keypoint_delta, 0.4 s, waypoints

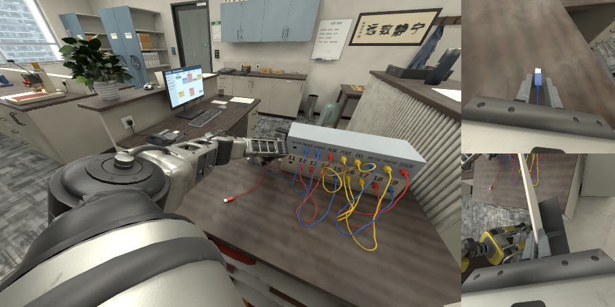R 524 175 -117, -30 82 50, 94 35 0, 4. L 111 482 631, -40 70 59, 83 0 56, 25. Base. Head 55 35. Camera 502, 0 57 82, 100 0 0

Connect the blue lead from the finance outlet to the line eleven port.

R500499500503500499495497499 L500505499482499488518499512 B500500500
